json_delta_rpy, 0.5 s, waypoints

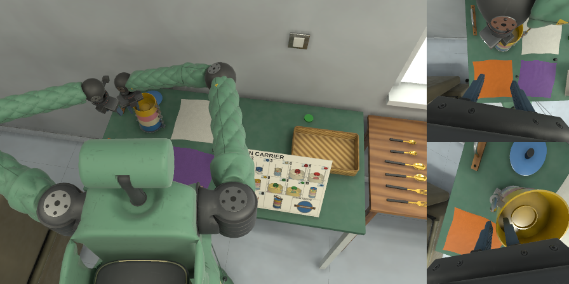R 775 241 165, 0 1 -100, 52 -86 -1, 24. L 642 272 348, 23 -9 -97, -38 -93 0, 56. Base. Camera -306 -233 1672, 51 5 -86, 2 -100 -5

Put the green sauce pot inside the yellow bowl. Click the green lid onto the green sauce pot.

{"right": {"position": {"x": 0.2, "y": 0.3, "z": 32.0}, "rotation": {"roll": 0.0, "pitch": -0.1, "yaw": 0.4}, "grip": 0.62}, "left": {"position": {"x": 0.3, "y": -0.7, "z": 0.0}}}
